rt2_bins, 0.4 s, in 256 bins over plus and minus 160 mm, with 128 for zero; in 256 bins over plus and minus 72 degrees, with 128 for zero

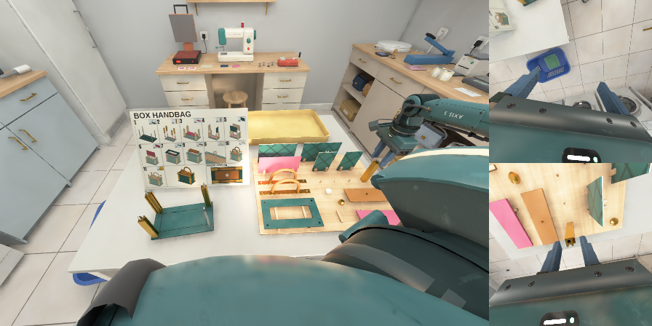R 259 -692 135, 0 0 -100, 90 -44 0, 36. L 475 377 426, 0 0 -100, -61 79 0, 110. Base. Head -29 46. Camera 99 -39 585, 61 -34 -72, -49 -87 0

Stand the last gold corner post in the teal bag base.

0 128 129 99 128 127 127 172 128 128 128 128 128 128 0 128 128 128 128 128
